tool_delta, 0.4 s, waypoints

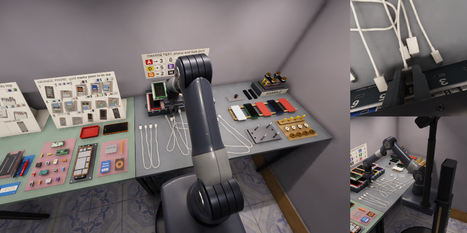R -12 699 583, 0 100 -1, -98 0 -19, 15. Base. Head -11 52. Camera 735, 0 79 61, 100 0 0

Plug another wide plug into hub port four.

R501500500500500500515 E500500
